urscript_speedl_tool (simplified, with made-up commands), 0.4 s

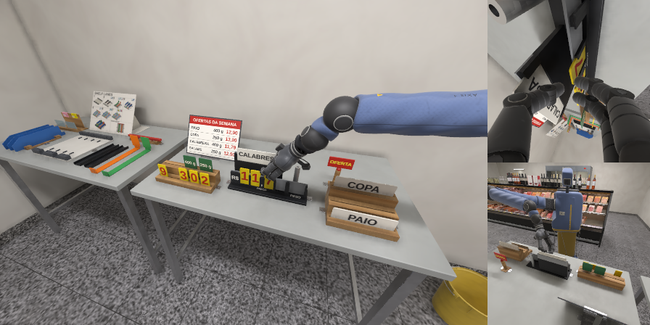R 102 427 637, -39 75 53, -49 32 -81, 15, tips 0 -19 177, 15 19 177, -15 18 178. Base. Head 2 32. Camera 1414, 0 53 85, 100 1 0

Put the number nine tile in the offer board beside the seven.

speedl(in_tool([-0.192, 0.054, 0.076, -0.17, -0.01, 0.00]), a=5)
rq_move(231)
set_thumb([0.000, 0.000, 0.000])
set_index([0.000, -0.007, 0.002])
set_middle([0.000, -0.004, 0.000])
set_base([0.000, 0.000, 0.000])
set_head([0.00, 0.00])
